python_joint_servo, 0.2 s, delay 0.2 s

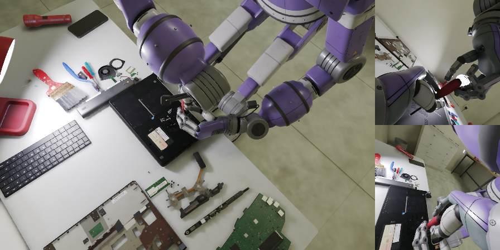R joints 105 -7 -97 82 89 -112 -142, 363 68 161, 3 2 -100, -56 -83 -3, 23, tips 15 28 125, 24 65 126, 6 66 125, -10 40 66. L joints 10 15 -9 93 139 -40 -49, 367 63 106, 21 -98 -2, -98 -21 -5, 9, tips 16 -30 125, 22 -54 125, 4 -54 125, -10 -35 100. Torso joints 229. Base. Camera 655 340 788, -35 -30 -89, -76 65 8
right.servo_j([1.841, -0.120, -1.696, 1.424, 1.551, -1.949, -2.474])
right.gripper.move(0.023)
right.move_thumb(0.015, 0.028, 0.125)
right.move_index(0.024, 0.065, 0.126)
right.move_middle(0.006, 0.066, 0.125)
right.move_ring(-0.010, 0.040, 0.066)
left.servo_j([0.173, 0.268, -0.154, 1.624, 2.428, -0.707, -0.855])
left.gripper.move(0.009)
left.move_thumb(0.016, -0.030, 0.125)
left.move_index(0.022, -0.054, 0.125)
left.move_middle(0.004, -0.054, 0.125)
left.move_ring(-0.010, -0.035, 0.100)
torso.move(0.229)
base.move(0.000, 0.000, 0.000)

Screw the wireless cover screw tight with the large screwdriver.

right.servo_j([1.835, -0.127, -1.698, 1.402, 1.545, -1.943, -2.481])
right.gripper.move(0.000)
right.move_thumb(0.019, 0.065, 0.108)
right.move_index(0.021, 0.046, 0.118)
right.move_middle(0.005, 0.047, 0.117)
right.move_ring(-0.010, 0.040, 0.063)
left.move_thumb(0.016, -0.030, 0.124)
left.move_index(0.021, -0.054, 0.126)
left.move_middle(0.004, -0.054, 0.124)
left.move_ring(-0.009, -0.034, 0.100)
